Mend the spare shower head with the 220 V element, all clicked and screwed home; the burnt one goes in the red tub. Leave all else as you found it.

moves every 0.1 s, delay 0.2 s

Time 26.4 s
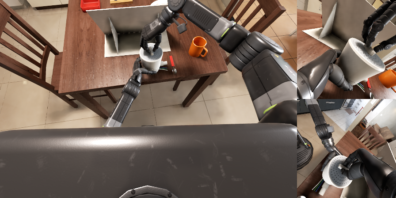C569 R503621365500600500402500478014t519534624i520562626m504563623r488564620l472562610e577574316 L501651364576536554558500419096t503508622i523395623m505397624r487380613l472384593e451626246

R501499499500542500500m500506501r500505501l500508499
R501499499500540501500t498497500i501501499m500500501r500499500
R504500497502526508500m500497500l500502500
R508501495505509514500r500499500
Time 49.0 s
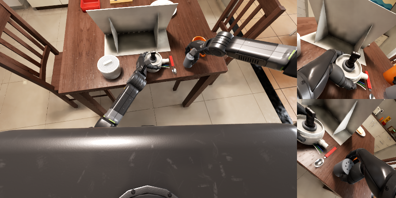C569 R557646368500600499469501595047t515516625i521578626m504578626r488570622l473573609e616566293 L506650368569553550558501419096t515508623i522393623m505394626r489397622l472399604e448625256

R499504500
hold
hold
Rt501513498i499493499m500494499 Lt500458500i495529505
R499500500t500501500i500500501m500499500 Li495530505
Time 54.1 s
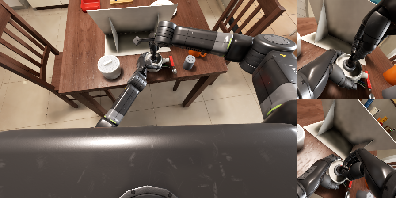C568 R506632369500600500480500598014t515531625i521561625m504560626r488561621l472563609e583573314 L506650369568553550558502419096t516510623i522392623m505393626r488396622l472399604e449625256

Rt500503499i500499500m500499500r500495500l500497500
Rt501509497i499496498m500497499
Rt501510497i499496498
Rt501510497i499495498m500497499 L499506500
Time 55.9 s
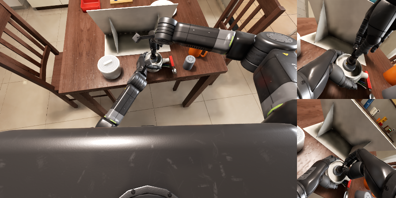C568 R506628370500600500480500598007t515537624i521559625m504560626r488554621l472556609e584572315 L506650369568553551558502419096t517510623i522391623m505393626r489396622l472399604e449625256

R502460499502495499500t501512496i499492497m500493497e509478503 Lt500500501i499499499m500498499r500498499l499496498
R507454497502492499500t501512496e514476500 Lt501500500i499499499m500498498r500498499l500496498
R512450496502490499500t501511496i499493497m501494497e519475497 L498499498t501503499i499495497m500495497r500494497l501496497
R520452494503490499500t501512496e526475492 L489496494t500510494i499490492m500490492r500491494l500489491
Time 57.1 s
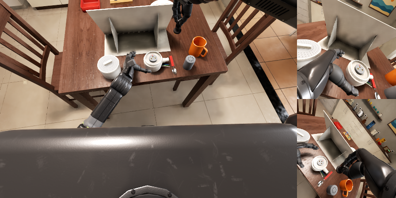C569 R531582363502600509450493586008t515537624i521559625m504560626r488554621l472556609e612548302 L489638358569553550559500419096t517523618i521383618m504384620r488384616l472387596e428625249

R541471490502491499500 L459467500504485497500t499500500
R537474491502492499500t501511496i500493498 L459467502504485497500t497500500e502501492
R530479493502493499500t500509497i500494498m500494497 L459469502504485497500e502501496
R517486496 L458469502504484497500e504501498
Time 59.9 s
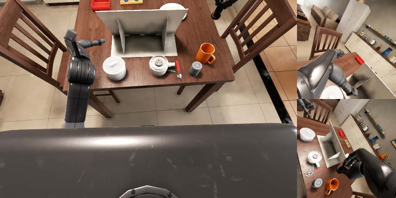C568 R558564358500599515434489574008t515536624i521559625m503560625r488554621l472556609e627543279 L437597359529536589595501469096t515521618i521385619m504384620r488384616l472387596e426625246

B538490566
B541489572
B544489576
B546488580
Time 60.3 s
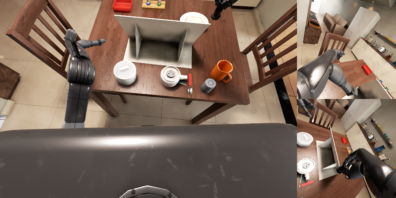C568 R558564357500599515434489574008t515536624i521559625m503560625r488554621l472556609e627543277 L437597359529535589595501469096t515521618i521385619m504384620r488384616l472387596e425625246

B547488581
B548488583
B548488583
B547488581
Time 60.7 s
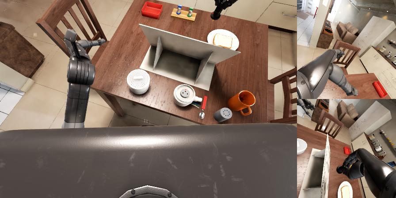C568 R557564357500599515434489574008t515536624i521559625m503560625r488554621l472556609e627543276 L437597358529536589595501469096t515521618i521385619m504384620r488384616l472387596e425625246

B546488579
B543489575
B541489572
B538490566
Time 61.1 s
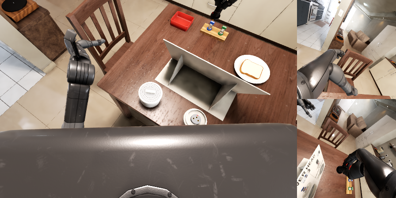C569 R557564357500599515434489574008t515536624i521559625m503560625r488554621l472556609e627543276 L437598358529536589595500469096t515521618i521385619m504384620r488384616l472387596e425625245

B535490560
B529491551
B525492545
B521494537
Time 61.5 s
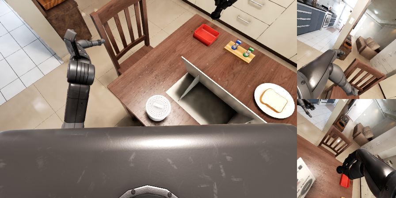C569 R557564357500599514434489574008t515536624i521559625m503560625r488554621l472556609e627543281 L437598358529536589595500468096t515521618i521385619m504384620r488384616l472387596e425625245

B516496527
Rt499509497i500495499m501494497 B511497519
B505498509
hold
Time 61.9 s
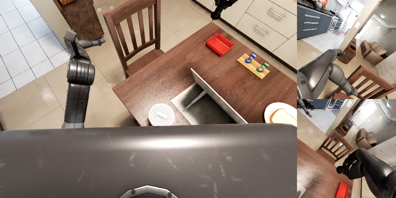C569 R557564357500599515434489574008t515536624i521559625m503560625r488554621l472556609e627543281 L437598358529536589595500468096t515521618i521385619m504384620r488384616l472387596e426625245

hold
hold
hold
hold
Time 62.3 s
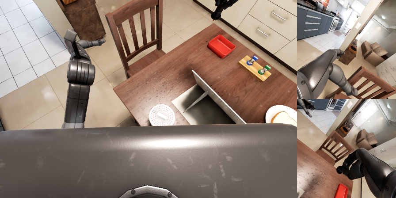C568 R558564357500599515434489574008t514536624i521558626m504560625r488554621l472556609e627543282 L437597358529536589595500469096t515521618i521385619m504384620r488384616l472387596e426625246

R511509510500506501500
R523518519500512501500
R532524525499516502500
R535527528499518502500t500510497i499495498
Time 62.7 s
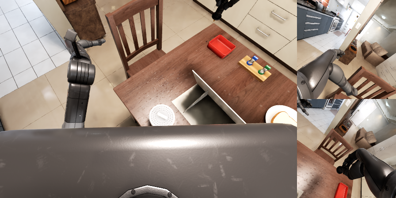C569 R559565359500599515436489576008t514536624i521558626m504560625r488554621l472556609e628544281 L438598358529536589595500469096t515521618i521385619m504384620r488384616l472387596e426625246

R537529530500520502500
R536529530500520502500t500511497m500493497
R536529530500520502500t501513496i500494498
R536529530500519501500t501515495i500493497m501492496
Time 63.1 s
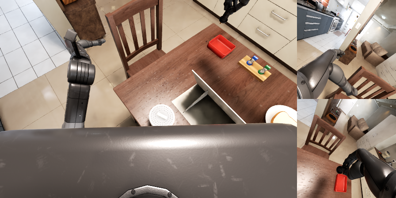C569 R576579372501599513462488592008t514536624i521558625m504560625r488554621l472556609e628547280 L437597358529536589595500469096t515521618i521385619m504384620r488384616l472387596e426625246

R536529530500519501500
R536528531500520501500t501514495e492506513
R536528530500520501500i499493498
R535528530501519501500
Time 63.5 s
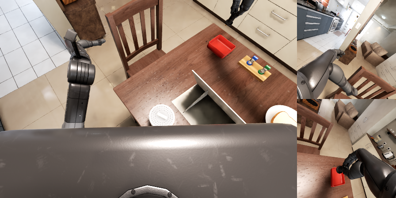C569 R592592384502599511489489599008t514536624i521558625m505560625r488554621l472556609e626551283 L437597358529536589595500469096t515521618i521385619m504384620r488384616l472387596e426625246

R532531527501519501500
R528534524500520501500
R521539519500520501500
R514542513501519501500
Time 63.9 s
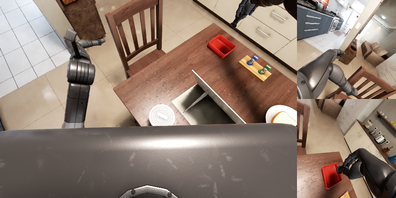C569 R607605396503599511517489598008t514537624i521558625m505560625r488554621l472556609e621555290 L437597358529536589595500469096t515521618i521385619m504384620r488384616l472387596e426625246

R507541507501517501500
R502535503501514500500
R499520500501508500500e492507507
Rt501511496i500494498
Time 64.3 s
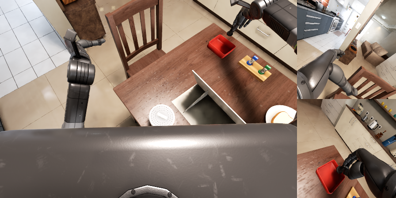C569 R613622401503599510542490590008t514537624i521558625m505560625r488554621l472556609e614563297 L437597358529536589595500469096t515521618i521385619m504384620r488384616l472387596e426625245

Rt501510497i500495498
Rt501509498m500492497
Ri500496499
Rt501510497m500493497
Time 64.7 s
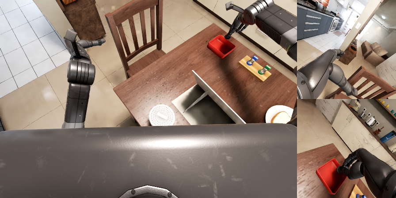C569 R613626401504599510546489588008t515536624i521558625m505560625r488554621l472556609e612565298 L437598358529536589595500469096t515521618i521385619m504384620r488384616l472387596e426625245

hold
R499497499
hold
hold
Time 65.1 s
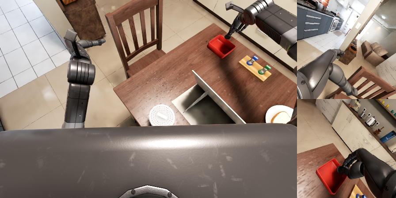C569 R613626401504599510546489588008t515536624i521559626m505560625r488554621l472556609e612564298 L437598358529536589595500469096t515521618i521385619m504384620r488384616l472387596e426625245

hold
R499510499
R499522499
R499529499
R499527500
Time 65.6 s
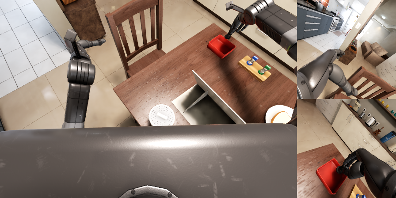C569 R613627401504599510546489588008t515536624i521559626m505560625r488554621l472556609e612565298 L437598358529536589595500469096t515521618i521385619m504384620r488384616l472387596e426625245

R499524500
R499519499
R499514499
R499509499
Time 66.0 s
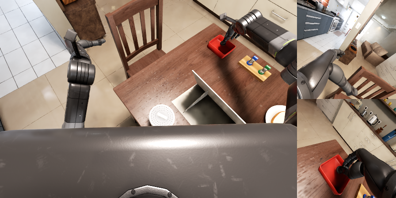C569 R613639401504599510546490588008t515536624i521559626m505560625r488554621l472556609e608571300 L437598358529536589595500469096t515521618i521385619m504384620r488384616l472387596e426625245

hold
R499500499
hold
hold
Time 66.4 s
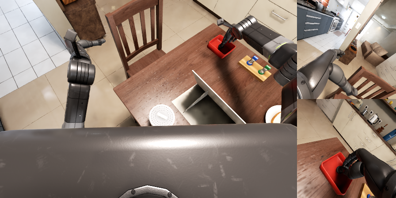C569 R613644401504599510546489588008t515536624i521559626m505560625r488554621l472556609e606573300 L437598358529536589595500469096t515521618i521385619m504384620r488384616l472387596e426625245

Rt500505498i500497499m500496498
Rt501500500i500499500m500499500
Rt500499500i500501500m500501500r500501500l500501500
R499497499t500499500i500502500m500502500r500502500l500502500
Rt500498500i500503500m500503500r500503500l500503500
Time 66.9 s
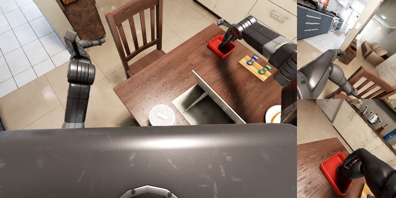C569 R613644401504599510546489588010t515535624i522559626m504560626r488554621l472556609e606573300 L437598358529536589595500469096t515521618i521385619m504384620r488384616l472387596e426625245

Rt500497500i500503500m500503500r500504500l500504500
Rt500491500i500508500m500508500r500513500l500512500
R499497500t500487500i500512500m500513500r500512500l499516500
R499485500t500487500i500512500r500516500l500515500
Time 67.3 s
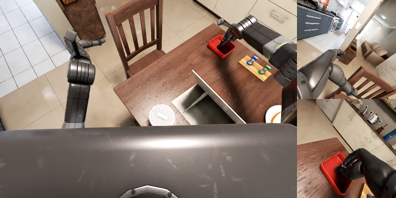C569 R613644401504599510546489588016t515532624i522562626m504563626r488558621l472560609e606573300 L437598358529536589595500469096t515521618i521385619m504384620r488384616l472387596e426625245

R499471499l501510500
R501461498499502500500e513480496
R504460495499504500500t500499500i499501500
R518472484498507501500
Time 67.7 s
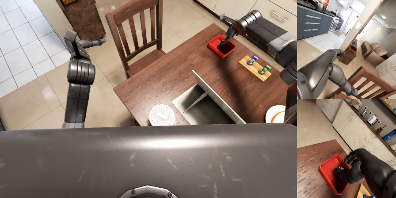C569 R613637401504599510546489588041t515519624i522575626m504575626r487575621l472577610e608571299 L437598358529536589595500469096t515521618i521385619m504384620r488384616l472387596e426625245

R532489473498510502500
R541497467498511502500
R541498466498511502500
R540498467497511502500
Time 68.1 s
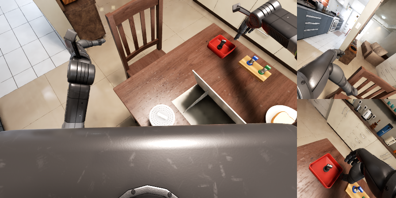C569 R623627393503600507557492582042t515518624i521576626m504576626r487576621l473578610e616564294 L438597358529536589595500469096t515521618i521385619m504384620r488384616l472387596e426625245

R540499467497512502500
R539500467497512501500
R537503468497512501500e512491482
R527511477498510501500e506496492
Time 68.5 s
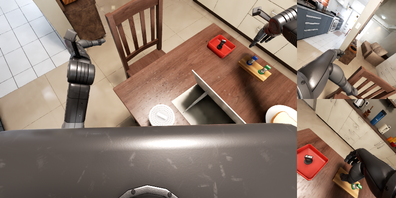C569 R640627380501600503570497571042t515518624i521576626m504576626r487576621l473578610e623562284 L437597358529536589595500469096t515521618i521385619m504384620r488384616l472387596e426625246

R515517488498509501500e498505501
R505514495
R500505499
R499500500
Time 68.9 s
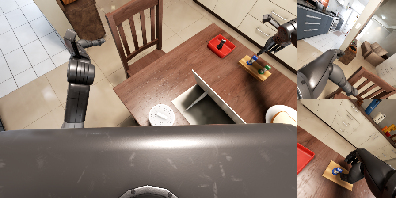C568 R650633371500600500579500561042t515518624i521576626m504576626r487576621l473578610e626561280 L437597358529536589595500469096t515521618i521385619m504384620r488384616l472387596e426625246

hold
R499500500t500503500i500496500m500497500r500498500l500499500
R498509500t500506500i500494500m500494500r500495500l500497499
R498519500i500494500
R498520500t500501500i500498500m500498500r500495500l500496500
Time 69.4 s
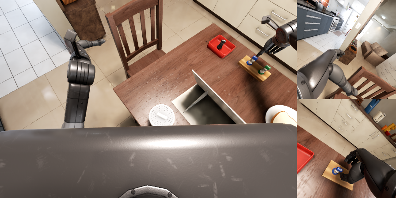C569 R650634371500600500579500561041t515519624i521575626m504575626r488575621l473578610e625562280 L437598358529536589595500469096t515521618i521385619m504384620r488384616l472387596e426625246

R499515500t500508499i500494499m500498499l500496500
R499512500t500501500i500499500m500498500r500499500l500498500
R499510499t500505499i500496499m500498499l500498500
R499506499t500498500i500502500m500499500
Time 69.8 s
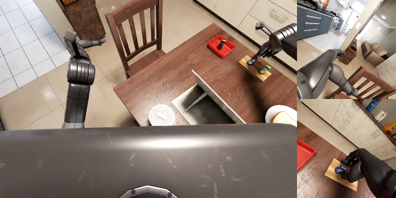C569 R650642371500600500579500561031t515524624i521569626m504570625r488569621l473573609e623566282 L437598358529536589595500469096t515521618i521385619m504384620r488384616l472387596e426625245

hold
R499499500r500499500
hold
Rt500501500i500498500m500498500r500498500l500497500
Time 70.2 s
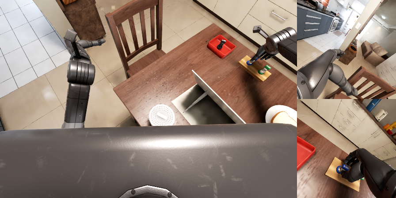C569 R650645371500600500579500561026t515527624i521567625m504568625r488569621l473571609e623567283 L437598358529536589595500469096t515521618i521385619m504384620r488384616l472387596e426625246

Rt500504500i500495500m500496500r500496500l500495500
Rm500495500r500496500l500495500
Ri500495500m500495500r500496500l500495500
Rt500503500i500495500m500495500r500496500l500495500
Rt500503500i500495500m499495500r500496500l500495500
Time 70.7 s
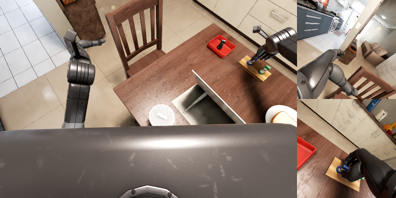C569 R650645371500600500579500561021t515528624i521565625m504565625r488566621l472567609e623567283 L437598358529536589595500469096t515521618i521385619m504384620r488384616l472387596e426625245

Rt500503500i500495500m499495500r500496500l500495500
Rt500503500i500495500m500495500r500496500l500495500
Rt500501500i501500500m500495500r500496500l500495500
Rt500502499i500498499m500499499r500493500l500495500
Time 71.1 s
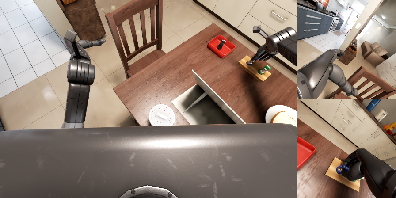C569 R650645371500600500579500561013t515531624i521559626m504559625r488561621l472561609e623567283 L437598358529536589595500469096t515521618i521385619m504384620r488384616l472387596e426625245

Rt500507498i500496498m500499499
Rt500508498
R499498500t500509498i500495499m501497499r500498500
R499495500t501509498i500495499
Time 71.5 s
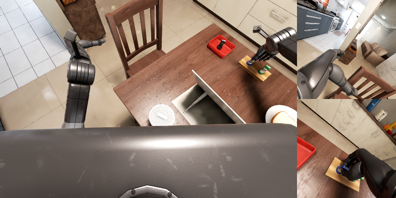C569 R650645371500600500579500561010t515532624i521557625m504557625r487554622l472555609e623567283 L437598358529536589595500469096t515521618i521385619m504384620r488384616l472387596e426625246

R499490500t501510497i499493498m500495498r500499500l500499500
R499485500m500494498r500498500
R499481499t501510497i499493498
R499478499
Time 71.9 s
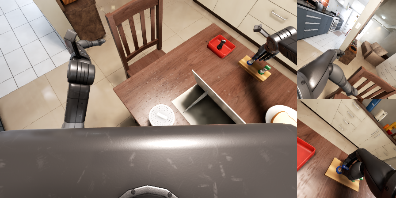C569 R650643371500600500579500561009t515534624i521557625m504558626r487552621l472554609e623567282 L437598358529536589595500469096t515521618i521385619m504384620r488384616l472387596e426625245

R499477499
R499484500
R500493500
R499498500
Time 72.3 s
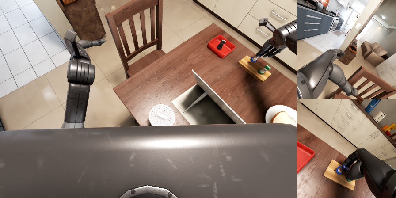C569 R649635371500600500579500561008t516534624i521556626m504557626r487551622l472553609e625563280 L437598358529536589595500469096t515521618i521385619m504384620r488384616l472387596e426625246

hold
R497497499500499500500
R491486499501496500500
R483473498501492499500
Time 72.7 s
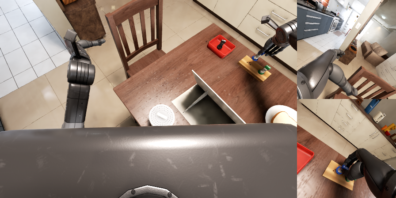C569 R650634371500600500579500561008t516534624i521556626m504557626r487551622l472553609e625563280 L437598358529536589595500469096t515521618i521385619m504384620r488384616l472387596e426625245

R474463496502489499500
R466460495502488499500t500511496i500492497l500499500e511482482
R462461494502487499500t500513496m500494497e509483485
R459465494502486499500t501515496i500491497
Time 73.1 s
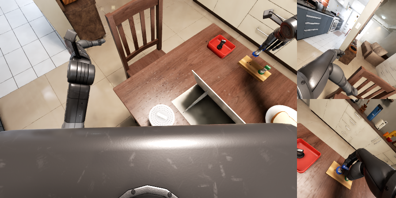C569 R641622370501600502571498570008t516534624i521556626m504557626r487550622l472553609e629559275 L437598358529536589595500469096t515521618i521385619m504384620r488384616l472387596e426625245

R457469494502486499500t501515495
R454471494502487499500t501516495i499490496m501493497
R453473494502487499500
R453474494502487500500
